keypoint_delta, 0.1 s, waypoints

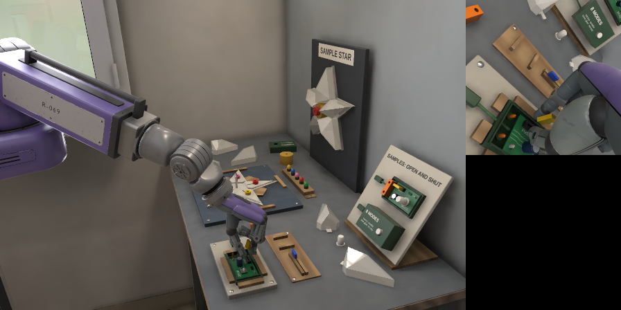R 2 496 675, -3 97 -24, 98 8 20, 0, tips 14 38 123, 18 60 122, 6 34 72, -8 30 64, -17 31 56. Base. Camera 542, -2 38 92, 100 6 0

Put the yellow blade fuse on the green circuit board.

R496501511507495479507495479t501497500i500501501m500501511r499501507l500501509 B500500500
